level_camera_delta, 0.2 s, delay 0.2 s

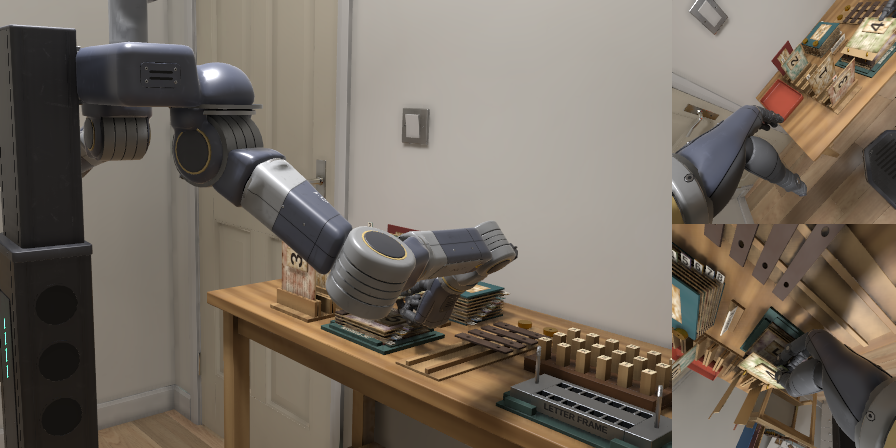R 135 366 1296, -62 8 78, 8 100 -4, 0, tips 15 40 123, 25 52 125, 3 52 124, -9 35 65, -21 41 53. L -266 184 1585, -10 99 -7, -92 -12 -37, 96, tips 15 12 123, 21 -106 124, 4 -106 125, -13 -107 122, -28 -104 102. Base. Camera 443, 0 18 98, 100 -2 0

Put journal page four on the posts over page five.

R498507501493500495500t503522490i495487493m501487492r500500500l500500501 L500500500 B500500500
